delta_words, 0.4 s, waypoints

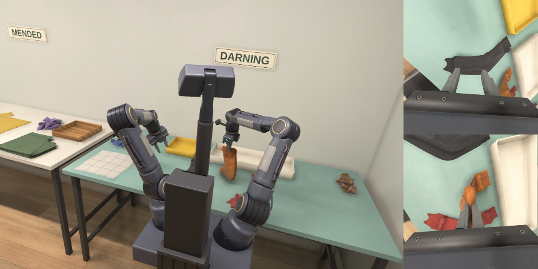R 199 616 1270, 3 95 32, 45 -29 84, 5. L -169 647 1275, 28 91 32, 72 -42 56, 44. Base. Camera 861, 3 40 92, 100 -8 0

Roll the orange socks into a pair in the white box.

R right 12 up 43 away 21 tipaway 5 ccw 11 tipright 2 open 1 L right 0 B500500500
